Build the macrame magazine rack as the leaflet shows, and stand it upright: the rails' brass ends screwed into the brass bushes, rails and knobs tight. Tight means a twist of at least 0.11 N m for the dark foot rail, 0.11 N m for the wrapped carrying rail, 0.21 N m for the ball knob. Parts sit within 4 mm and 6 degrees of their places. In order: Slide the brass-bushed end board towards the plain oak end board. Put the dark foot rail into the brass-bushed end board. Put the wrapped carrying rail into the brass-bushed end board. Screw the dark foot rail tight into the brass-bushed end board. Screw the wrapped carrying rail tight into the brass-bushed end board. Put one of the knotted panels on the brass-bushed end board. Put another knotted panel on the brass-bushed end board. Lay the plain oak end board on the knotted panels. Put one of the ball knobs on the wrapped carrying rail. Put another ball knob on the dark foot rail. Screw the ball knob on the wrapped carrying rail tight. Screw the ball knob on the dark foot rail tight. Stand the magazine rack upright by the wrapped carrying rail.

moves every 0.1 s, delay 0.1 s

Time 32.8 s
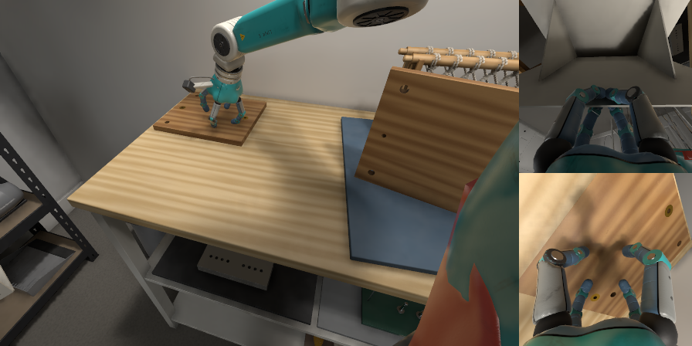C542 R473582401474592529534481592064t500462623i539500623m500539623r462500623e534504338 L385507249503600496503504600002t500509621i508500622m500493622r493500622e380464179 E454542

R507506490r493500500 Li473491478m499527477r525491479
R506506491t500495501 Li473491478m499527477r526491479
R505507493t500495500r492500500 Li473491478m499527477r526491479
Rt500495500r491500501 Li473491478m499527477r525491480
R503507495r490500501 Li473491478m499527477r526491479
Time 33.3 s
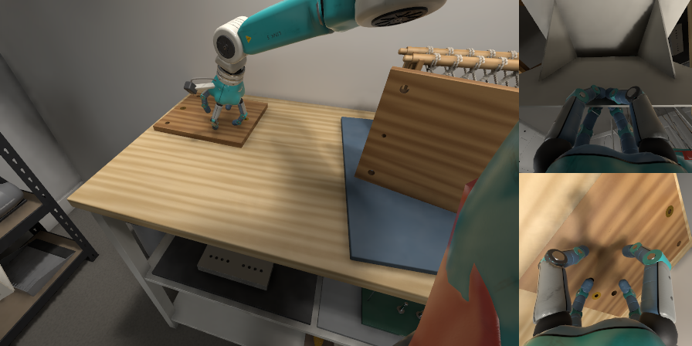C542 R474581399474592529534480592065t500461624i539500623m500539623r463500623e539504339 L385507249503600496503504600002t500509621i508500622m500493622r493500622e380465179 E454542

Li473491478m499527477r526491479
R504507494t500495501r489500501 Li473491478m499527477r525491479
R505507491r488500501 Li473491478m499527477r525491479
R507507487499500499500 Li473491478m499527477r526491479
R508507485t500495500r487500501 Li473491478m499527477r525491479
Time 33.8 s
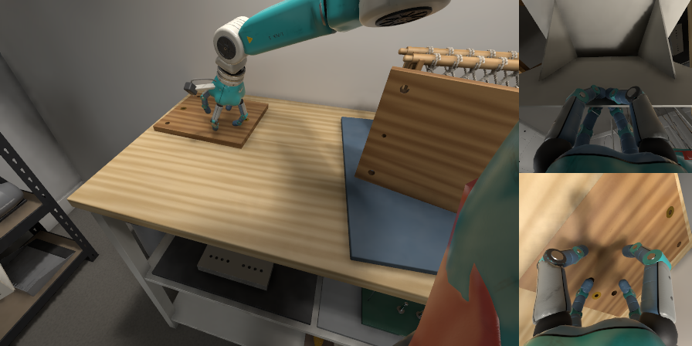C542 R475581398474592529534480592066t500460623i539500623m500539623r463500622e540504340 L385507249503600496503504600002t500509621i508500622m500493622r493500622e380465179 E454542

R510507483r486500501 Li473491478m499527477r525491479
R511507481499500499500t500496500 Li473491478m499527477r526491479
R511507480r485500501 Li473491478m499527477r526491479
R512507478499499499500r484500502 Li473491478m499527477r525491480
R513507476498499499500 Li473491478m499527477r526491479
